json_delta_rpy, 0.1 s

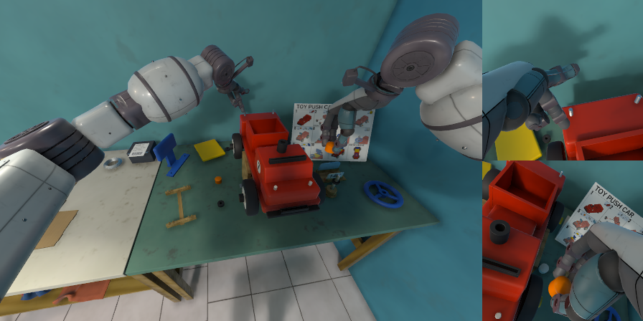R 564 -346 1130, -19 3 -98, 96 -18 -19, 23, tips 21 37 152, 34 81 155, 8 80 154. L 899 -119 1107, 1 -41 -91, -99 -13 5, 0, tips 81 -108 103, 25 -67 156, 8 -54 93. Base. Head -9 41. Camera 215 -12 1412, 74 -11 -66, -15 -99 0

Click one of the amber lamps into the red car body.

{"right": {"position": {"x": -1.2, "y": 4.4, "z": 5.1}, "rotation": {"roll": 0.0, "pitch": -0.4, "yaw": 4.1}, "grip": 0.07}, "left": {"position": {"x": 3.1, "y": -6.0, "z": 0.4}, "rotation": {"roll": 2.8, "pitch": -1.9, "yaw": -2.4}, "thumb": {"thumb_x": 0.0, "thumb_y": 1.0, "thumb_z": 0.0}}}
